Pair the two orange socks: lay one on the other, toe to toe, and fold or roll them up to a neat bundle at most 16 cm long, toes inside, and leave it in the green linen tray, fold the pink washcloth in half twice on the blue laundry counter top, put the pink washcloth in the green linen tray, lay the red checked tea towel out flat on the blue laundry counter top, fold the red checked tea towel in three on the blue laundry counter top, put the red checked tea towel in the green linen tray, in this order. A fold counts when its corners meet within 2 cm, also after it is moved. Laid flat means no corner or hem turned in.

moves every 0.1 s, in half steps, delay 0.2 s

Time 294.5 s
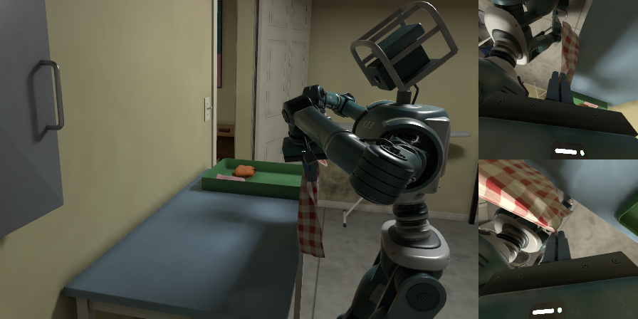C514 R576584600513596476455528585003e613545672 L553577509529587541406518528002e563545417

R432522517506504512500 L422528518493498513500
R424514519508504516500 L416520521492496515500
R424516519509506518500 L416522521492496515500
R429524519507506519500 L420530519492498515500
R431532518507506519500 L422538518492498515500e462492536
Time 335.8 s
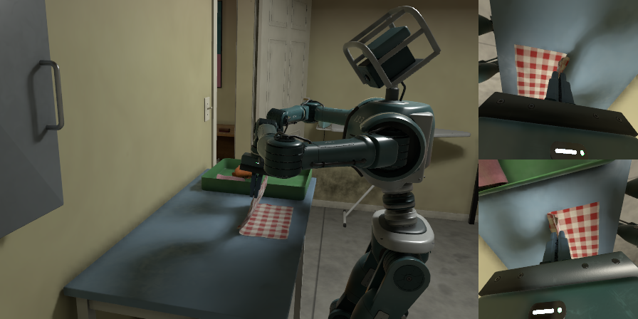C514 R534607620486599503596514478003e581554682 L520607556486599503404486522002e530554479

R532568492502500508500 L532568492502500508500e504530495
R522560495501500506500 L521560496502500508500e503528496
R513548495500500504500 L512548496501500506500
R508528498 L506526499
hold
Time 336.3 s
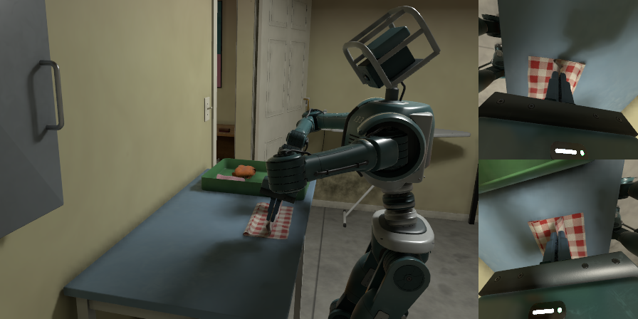C514 R545625617478597505595523478003e585564684 L532625553478597505405477522002e531562477

L500502500
hold
L499500498501500502500
hold
R498500501 L500500500
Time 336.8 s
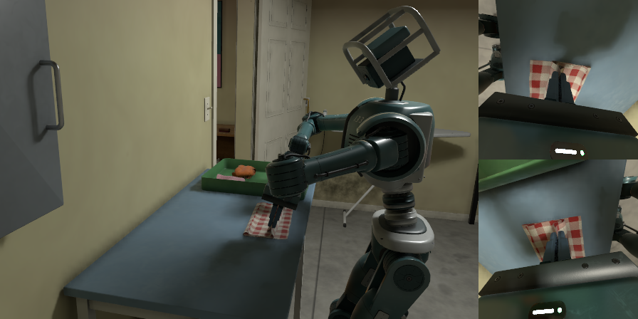C514 R546628617477597505595524478003e585566684 L533629553477597505405476522002e531564477

hold
R498500501
R500500500501500502500
hold
R500500500
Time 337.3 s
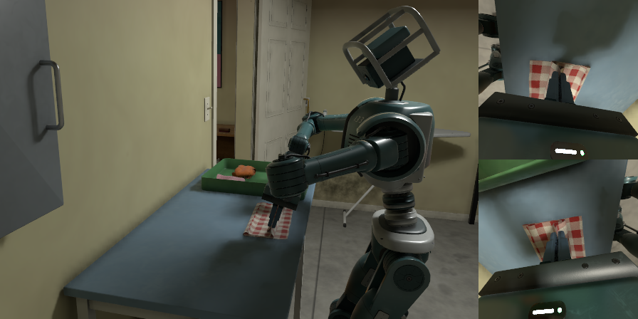C514 R546628617477597505595524478003e585566684 L532628553476597506406476522002e532564477

hold
R504506498499500503500 L506506499500500504500
R513518495502500508500e500504500 L518518495503500510500
R520524494504500512500e502514499 L526526493502500512500
R518524495503500514510e506522499 L528526492502500512511
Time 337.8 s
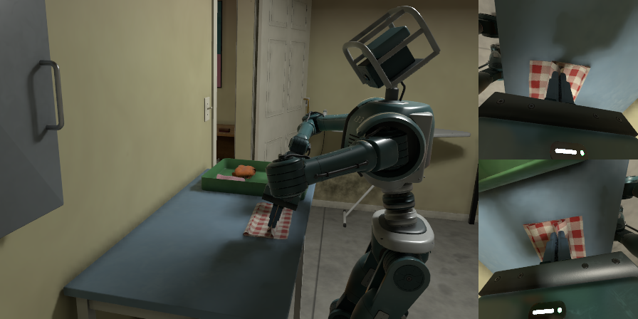C514 R546629617475597505594525478003e585566684 L533629553475597506406475522002e532565477

R517518498501500511500e506514499 L522516495503500510500
R514504497500500504521e503504501 L517502498502500504517
R512496496 L512496498
R512494498 L512494498
R512480498 L512480498
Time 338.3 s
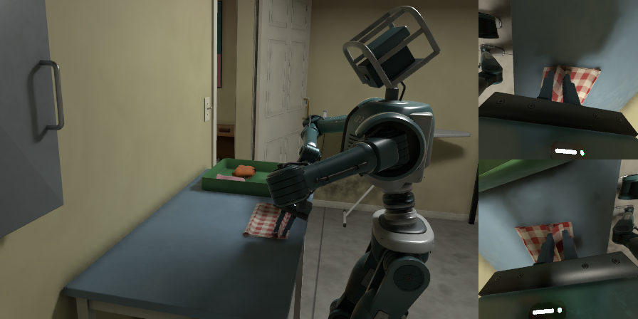C514 R551633616466594507591534478022e586569684 L539634551467594508408466521022e532569477

R512460496502500499504 L512462496500502500504
R492452502500500491500 L493450499497500495500
R463450508497500481505 L466448509495500482505
R439460514493500474500 L439460516494500471500
R424478515492500468505 L423480520491500466505
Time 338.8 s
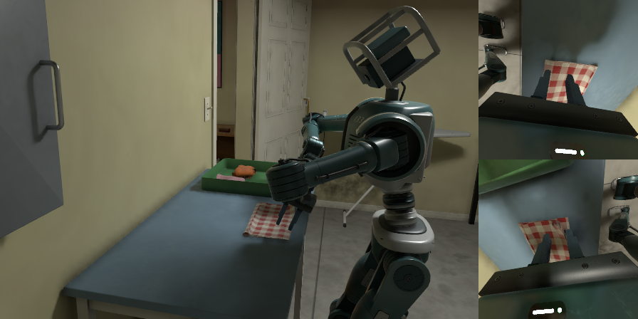C514 R553626615469595507592532478030e586566684 L541626551468595507408467522030e532566477

R416490517491500466500 L416490521491500466500
R417496518491500466500 L419494522493500465500
R428496517492500472500 L431494518494500471500
R446496513496500479500 L447496512495500478500
R468496508498500488500 L468498508498500488500
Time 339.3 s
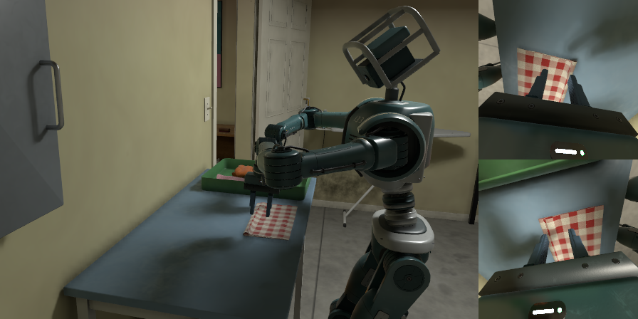C514 R533620619499600500597501477040e578560679 L521620556499600500403499523040e529560481

R488498502498500496503 L488500504498500496503
R498500501500500500500
L500500500
hold
hold
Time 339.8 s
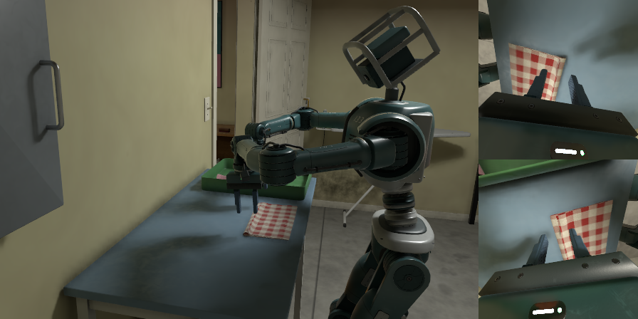C514 R525619621510599497597490477043e573560675 L513619558510600498403510523043e527560487

hold
R506518499500500504496 L512518496502498504484
R513538495503498510492 L524540490503498510465
R517554493504496512500 L530556489502498512500
R517562493502498512500 L527560491504496512472
R512556496 L513552495502498508500
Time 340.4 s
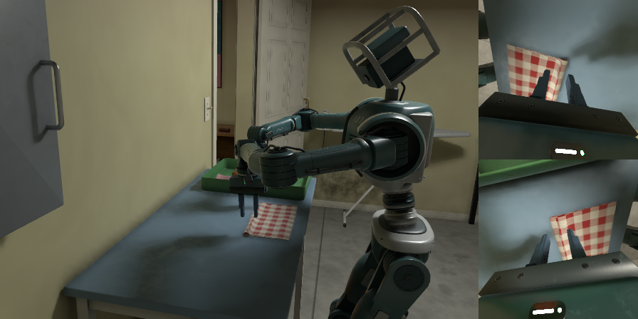C514 R526623621506600499597494478035e575562675 L516624557506600499403506522028e528562484

R504542498500500504488 L497536499
R500524500 L488518504501500502500
R500508500500500500486 L484506504502500504500
L484502504502500504500
R500500500500500500493 L484500504500500504500
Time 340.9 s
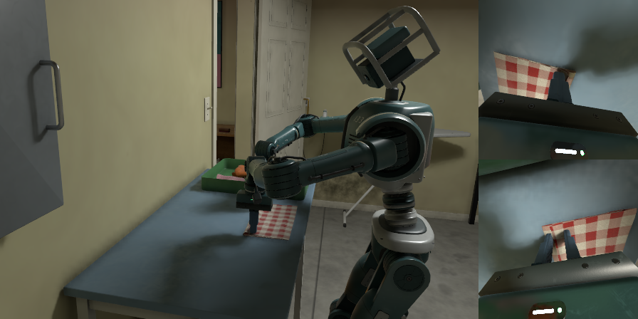C514 R529636620499600500598500479023e577568676 L518635556499600500402499521000e529567483

R500500500500500500494 L484500504500500504500
L484500504502500504500e497492504
R500500500500500500495 L480500506503500505500
L478500505502500508500
L476502506501500506500
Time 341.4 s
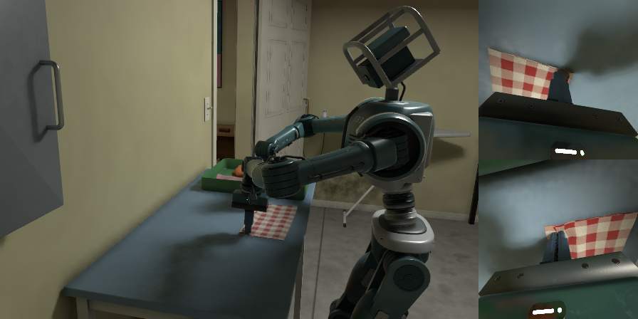C514 R529636620500600500598500479003e577568676 L514635557496600501402495521000e529567484

L476498506501500506510
R500492500 L482478505
R498484501 L492458502499500498527
R498486501 L509444500497502486500
L521440498494502476523
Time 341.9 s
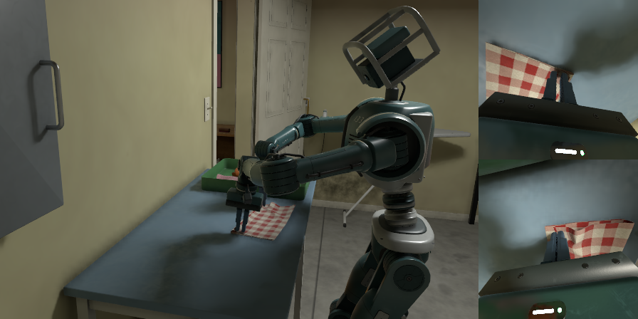C514 R529635620500600500598500479001e577568676 L508634559490599502403490521010e528565485

L524450499493502474500
L520464499496502479500
L511482499497502490500
L504494498498502496500
hold
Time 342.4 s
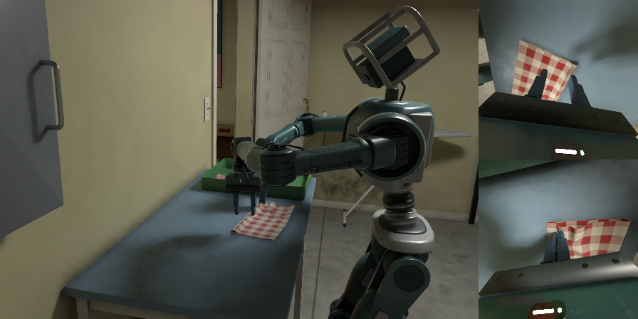C514 R529633620500600500598500479001e577567677 L512620558508600498403508522042e527560487

hold
R492500502
R485500506
R481500507
R481500507
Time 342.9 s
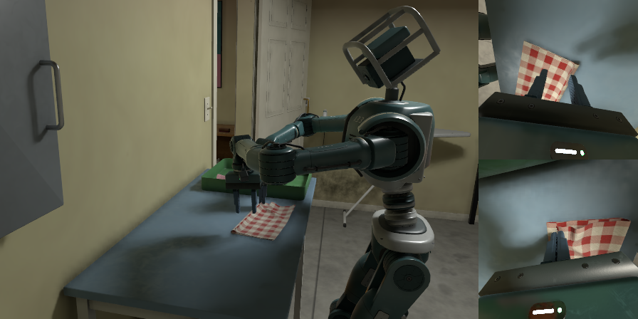C514 R528633620500600500598500479001e576567676 L512619558509600498403510523042e527560487

R480500506
R483500507
R489500506
hold
hold
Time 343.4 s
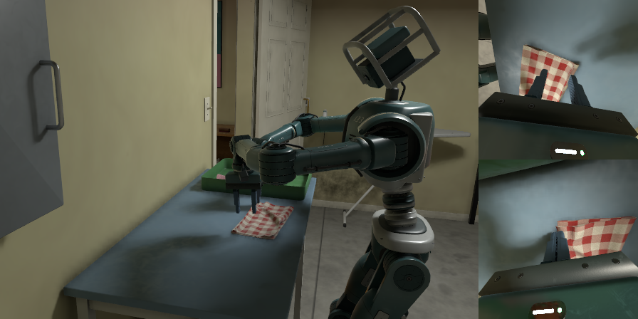C514 R523634622500600500598500479001e575567675 L512619558509600498403510523042e527560487

hold
R496500500500500500510
R492500502500500500521
R490500503
R490496503500498500514
R496478502e495484498 L495500503
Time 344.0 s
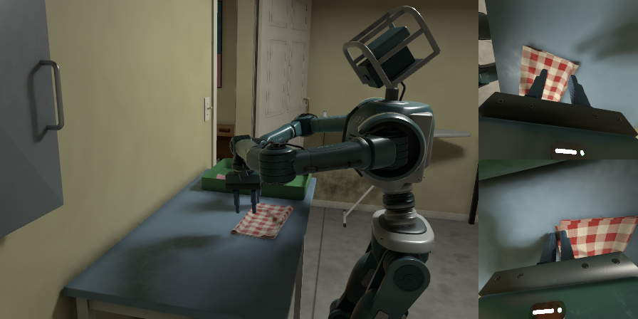C514 R522634622500600500598500479014e575567674 L512619558509600498403510523042e527560487

R504460498500502500510e501474506 L488500504500504500500
R516448496499508494500 L480500506500508500500
R528444492498512488505 L474500507500508500500
R528456492496512488500 L478500505500508500500
R523476492497510490500 L484500504500506500500
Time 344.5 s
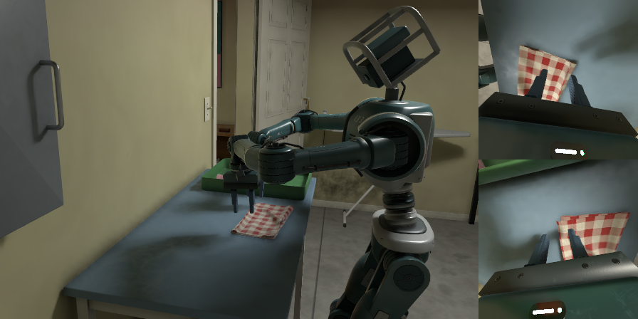C514 R522626622502600499597498477038e574562675 L510619559509600497404510526042e527560489

R512490496499506494500
hold
L499500498
hold
hold
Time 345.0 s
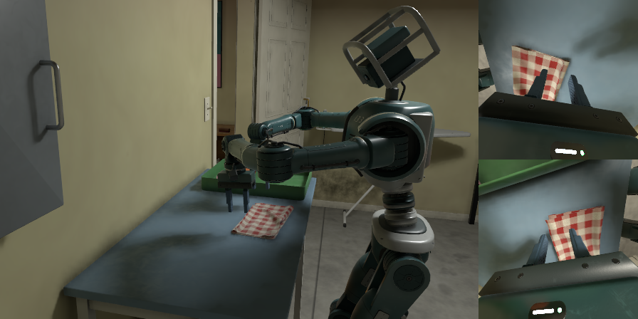C514 R527619621509600497595491470042e575560676 L506619560509600497405510530042e526560491

hold
R496520502499502498503 L496520502500502500500
R493542504499504498506 L493542504500504500500
R490560503500504500500 L488562504500504500500
R490566503500504500500 L490568503500504500500
R495558503 L495558503
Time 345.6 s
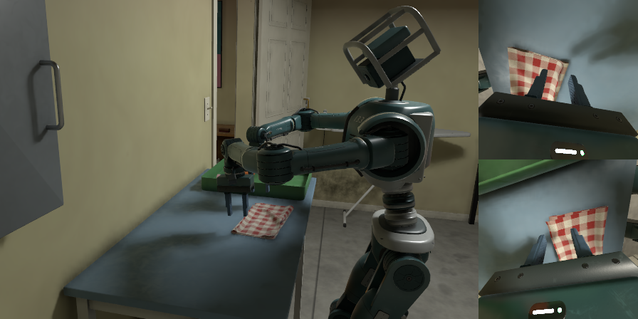C514 R526624621510599497594490469048e574562675 L505624560509600497405510531042e526562492

R498544501 L498542501501502502500
R498524501 L500524500
R500508500500500500493 L500508500500500500495
R504510498 L502506499
R510508497499500498491 L505506497499500498495
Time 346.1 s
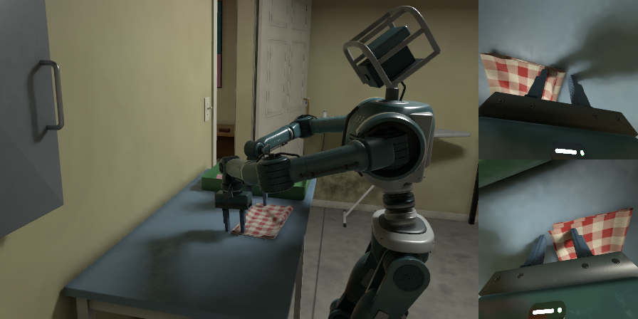C514 R525636622509600497594490467048e574568673 L504637560508600497406509533042e526568494

R515508494 L507506496
R515508494498500496490 L510506497499500498490
R515508494498500496490 L510506497499500498490
R512508496500500500494 L507506496501500502497
R510506497505500509500 L506504495504500512500
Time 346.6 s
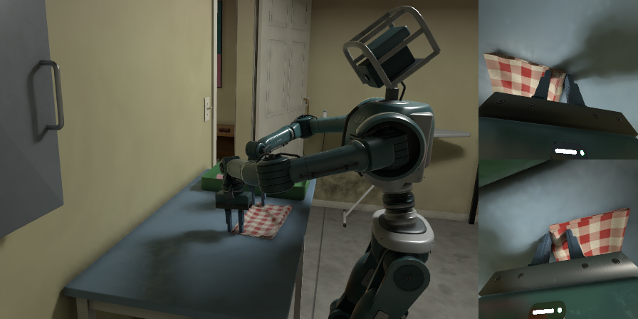C514 R525636621508600497594491467026e574568674 L505637560509600497406509533024e527568493

R511506499507500519494 L506504495507500521493
R511506499508500525500 L507502496508500525500
R510506497508500525493 L505502497508500525495
R508506498506500520500 L505504497507500519500
R508508498504500512496 L504506498505500513496
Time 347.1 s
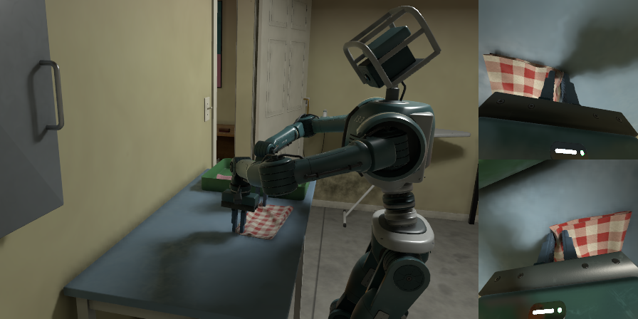C514 R527636621495600502594505467016e577567676 L506636560495600502406495534014e528567487

R508510498505500509500 L505506497503500510500
R509510500504500507500 L505506497503500510500
R511512499502500508500 L505506497503500510500
R511512499502500508500 L505508497502500508500
L505508497502500504500
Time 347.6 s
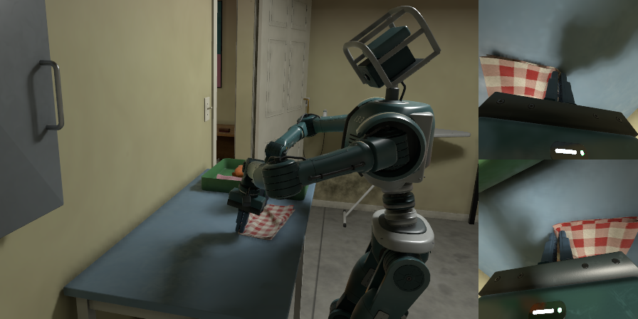C514 R528635620481598506592520467007e579567678 L507636559481598507408480533004e529567483

R506510499 L503506496
R505496502501500497500 L501492497
R504482503 L501476497e497482499
R501482502 L500478500
R500490500500500500495 L500490500
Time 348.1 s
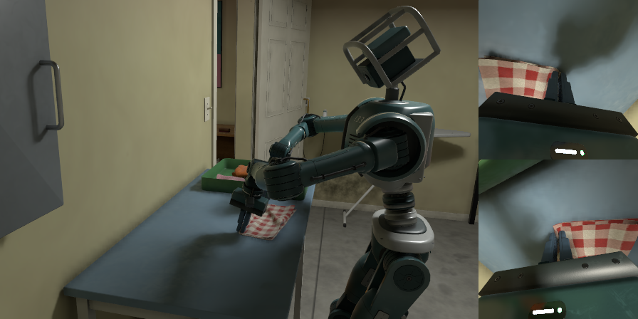C514 R530635620477597507592524468006e580567679 L508635559478597509409476533004e530567481

R500498500
hold
hold
hold
R504500498500500496500
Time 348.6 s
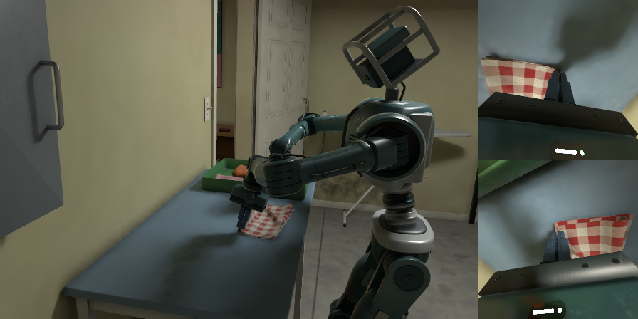C514 R530632620477597507592524468003e580566679 L508632559478597508409476533004e530565481

R505502497498500492500e493492495
R505502497497500490500
R506502499496500488500
R506500499496500488500
R508500498497500490500
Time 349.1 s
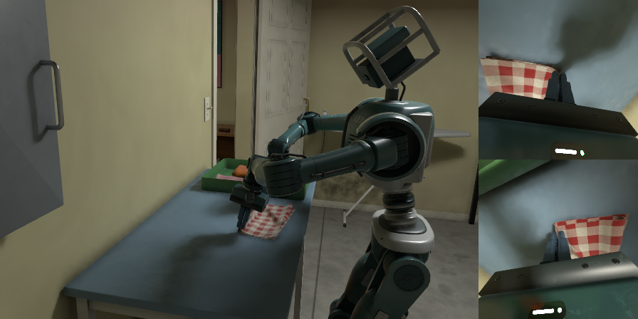C514 R531632619483598506593518467003e579565679 L508632559478597508409476533004e530565481

R505502497495500491500
R505502497494500489500
R508502498496502488500
R508502498497500490500
R505502497497500490500
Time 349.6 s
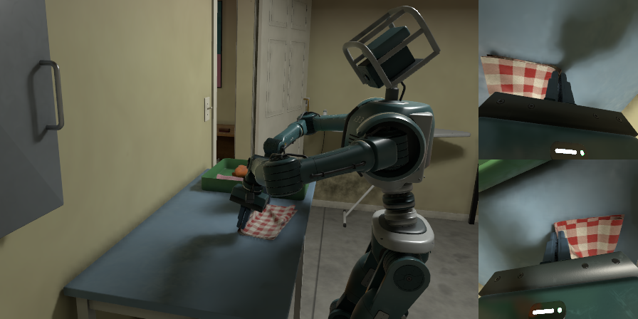C514 R532633619493600502594507467003e579565679 L508632559478597508409476533004e530565481

R505502497497500490500
hold
R502500499499500498500
hold
hold
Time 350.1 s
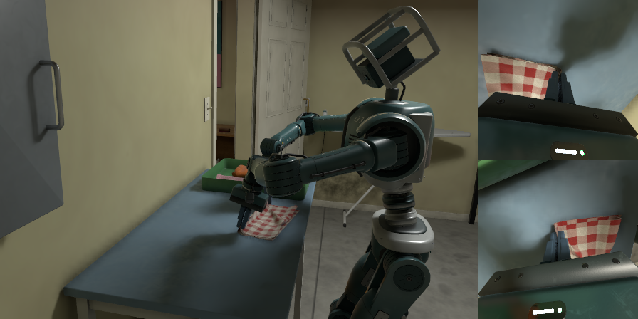C514 R534633618500600500594500467003e578566678 L508632559478597508409476533004e530565481

R488502506
R474506511
R473510509
R479512507500500500511
R483510507
R485508506500500500522
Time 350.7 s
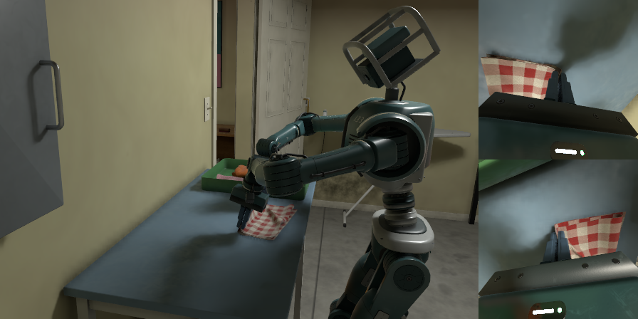C514 R530634620500600500594500467003e577566677 L508632559478597508409476533004e530565481

R486500503
R488498502500500500518
R487498505
R488496506
R489478506
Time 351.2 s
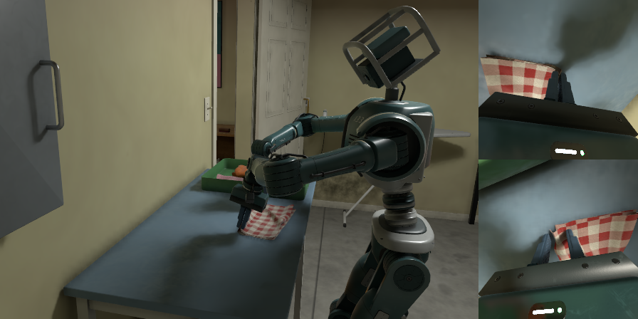C514 R526635621501600500594499466036e575567675 L508632559478597508409476533004e530565481

R492458502
R495450503
R495454503
R496472502
hold
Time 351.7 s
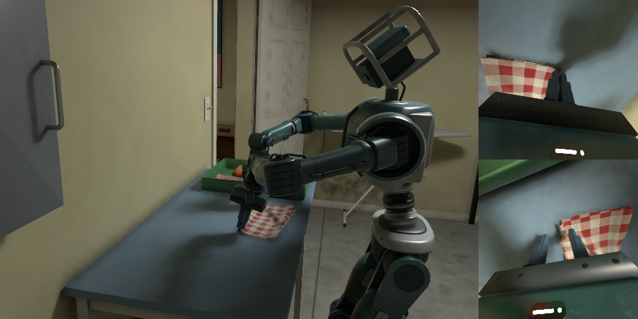C514 R523627622501600500594499467040e575563676 L508632559478597508409476533004e530565481

hold
hold
R500500500
R500500500500500500486
R502506499497500495500
R504510500496500488478
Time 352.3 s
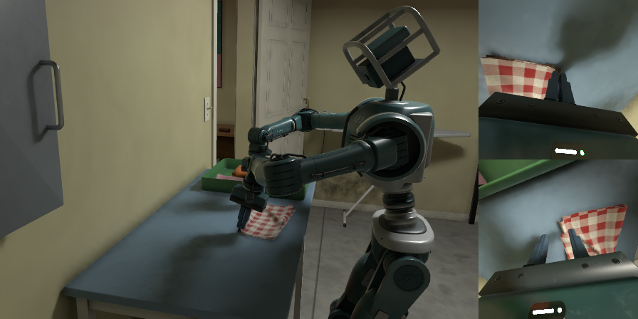C514 R523624622501600500594499466040e575562676 L508632559478597508409476533004e530565481

R507512501495500487500
R506512499495500487482
R504512500495500487500
R504514500495500487500
R505518502
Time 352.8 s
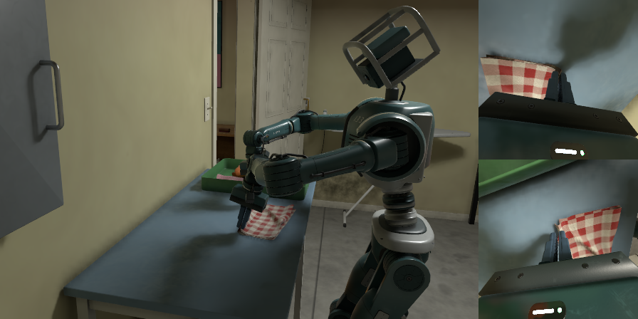C514 R524626622512599496593488467000e574563674 L508632559478597508409476533004e530565481

R506520499499500498500
R506520499
R506518499
R508516498
R510512497
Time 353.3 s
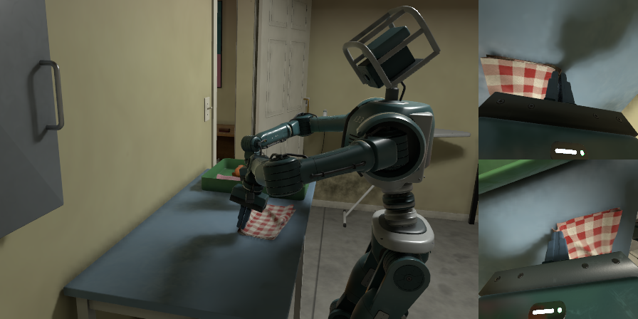C514 R526632622516598494593483467000e573566673 L508632559478597508409476533004e530565481

R509512495
R507512496
R508512498
R508508498
R505494497501500502500
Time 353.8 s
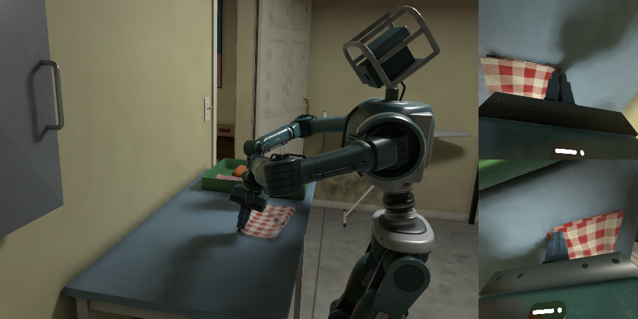C514 R528635621516599494593483467000e574568674 L508632559478597508409476533004e530565481

R502476499502500504520
R497462499503500505500
R496456500502500508538
R494460501502500508500
R494470501503500505500
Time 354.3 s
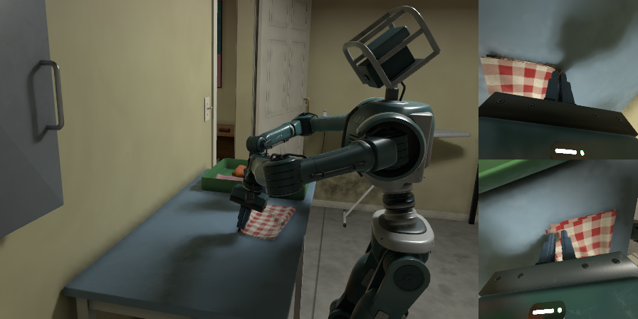C514 R528630621513599495593487467018e575566675 L508632559478597508409476533004e530565481

R496484500
hold
hold
hold
R514504493501500502500
R532512488501500506496e514498513
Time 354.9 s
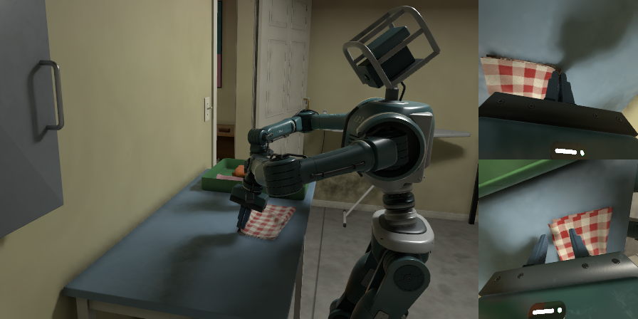C514 R527624621509600497594490467042e575563676 L508632559478597508409476533004e530565481

R548518484503500510500
R557522479503500510500
R552530482502500508500
R540536486503500505500
R523534492
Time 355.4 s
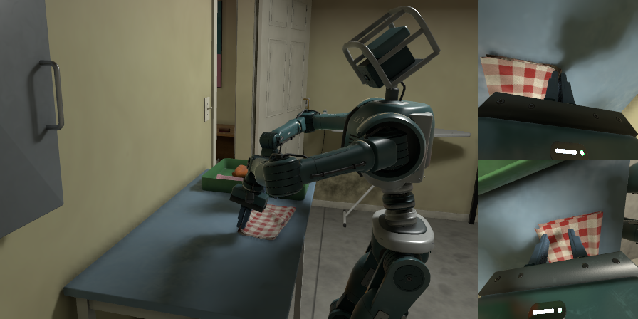C514 R537628618503600499594497466038e579564679 L508632559478597508409476533004e530565481

R509528495500500500492
R504516498
R505506497500500500490
R508502498
R508500498500500500490
